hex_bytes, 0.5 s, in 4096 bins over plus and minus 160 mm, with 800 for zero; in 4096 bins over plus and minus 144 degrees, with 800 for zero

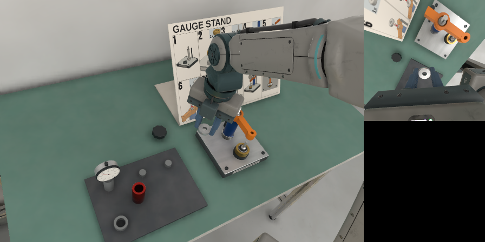R 137 523 422, 0 100 0, 88 0 -47, 30. Base. Camera 1537, 11 77 63, 99 -15 0

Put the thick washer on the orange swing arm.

C81A1C676804804670D12800800800
